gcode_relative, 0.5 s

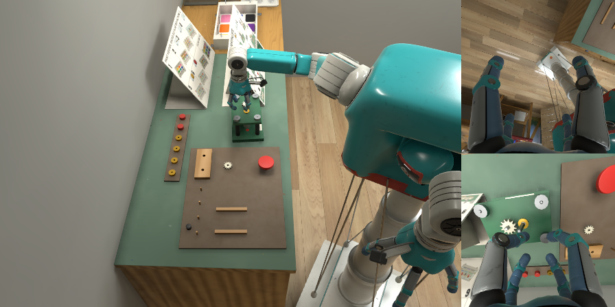R -136 -650 178, -1 0 -100, 92 -40 -1, 41, tips 0 -27 123, 27 0 123, 0 27 123, -28 0 123. L 418 -6 507, 0 0 -100, 0 -100 0, 126, tips 0 73 123, 73 0 123, 0 -73 123, -73 0 123. Base. Camera 782 -120 1165, -53 -35 -77, -48 87 -6

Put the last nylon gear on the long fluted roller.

T1 G91 G1 X106.1 Y19.3 Z-45.2 A-0.3 B-0.1 C12.2 S41.3
